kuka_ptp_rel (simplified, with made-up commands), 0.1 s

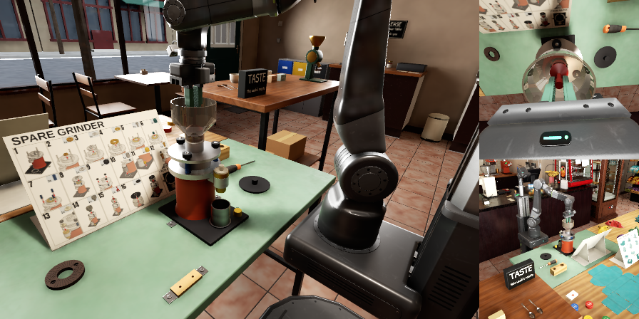R joints -29 19 83 0 78 28, 474 152 326, 0 0 -100, 0 -100 0, 14. Torso joints 407. Base. Camera -53 606 515, 56 -71 -43, -77 -64 5

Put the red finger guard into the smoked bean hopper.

PTP_REL {A1 -0.03, A2 0.01, A3 0.07, A4 0.03, A5 -0.06, A6 0.02}
GRIP(40.4)
